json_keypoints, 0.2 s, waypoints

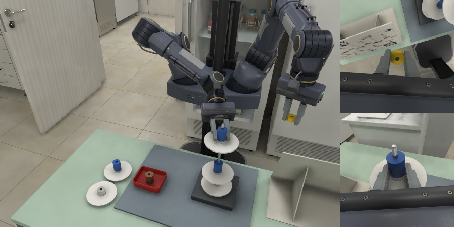R 596 119 262, 87 31 -38, 33 -94 0, 29. L 567 312 356, 0 0 -100, -43 -90 0, 25. Base. Camera 1296 189 824, -78 -27 -56, -32 95 -2
{"right": {"points": [491.2, 82.3, 306.6, 587.8, 142.5, 261.6, 604.1, 96.5, 261.5]}, "left": {"points": [566.7, 311.6, 475.9, 557.2, 291.6, 355.8, 576.3, 332.1, 355.9]}, "base": [0.0, 0.0, 0.000]}

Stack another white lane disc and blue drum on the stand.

{"right": {"points": [490.2, 82.9, 263.4, 591.6, 129.8, 218.4, 598.4, 110.7, 218.4]}, "left": {"points": [566.7, 311.5, 475.9, 562.5, 302.8, 355.9, 571.0, 320.9, 356.0]}}
